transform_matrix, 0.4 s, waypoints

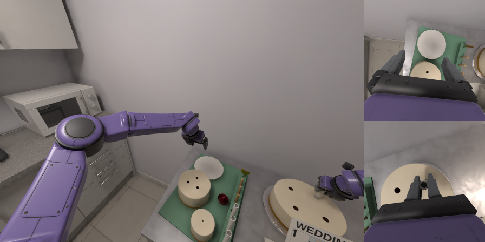R 668 -470 153, 48 -13 -87, -24 -97 1, 20. L 669 118 274, 49 -10 -87, -20 -98 0, 94. Base. Camera 137 27 720, 82 27 -50, 31 -95 0
right matrix: 0.841 -0.240 0.485 0.668 -0.204 -0.971 -0.128 -0.470 0.501 0.009 -0.865 0.153; gripper: 0.020
left matrix: 0.850 -0.203 0.485 0.669 -0.175 -0.979 -0.103 0.118 0.496 0.003 -0.868 0.274; gripper: 0.094
base: 0.000 0.000 0.000

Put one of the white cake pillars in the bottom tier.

right matrix: 0.841 -0.240 0.485 0.668 -0.203 -0.971 -0.128 -0.470 0.502 0.009 -0.865 0.152; gripper: 0.040
left matrix: 0.846 -0.213 0.489 0.668 -0.184 -0.977 -0.107 0.119 0.500 0.000 -0.866 0.275
